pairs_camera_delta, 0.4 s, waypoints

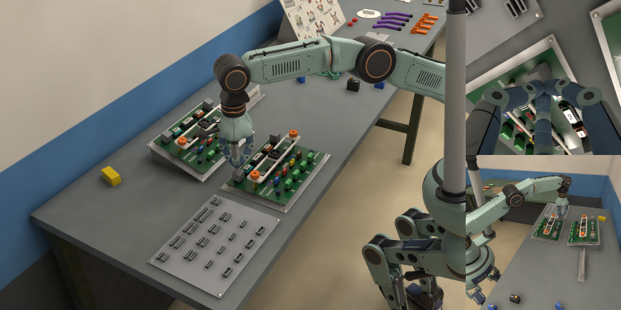R 11 17 1243, 6 81 58, 4 -58 81, 1, tips 0 -7 146, 8 4 147, -8 4 147. Base. Camera 820, -6 -81 -59

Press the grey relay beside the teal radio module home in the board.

position x=-1 y=+5 z=+3 grip=-1 thumb thumb_x=+0 thumb_y=+1 thumb_z=+0 index index_x=-2 index_y=-1 index_z=-1 middle middle_x=+2 middle_y=-1 middle_z=-1 | base forward=+0 left=+0 turn_left=+0.0
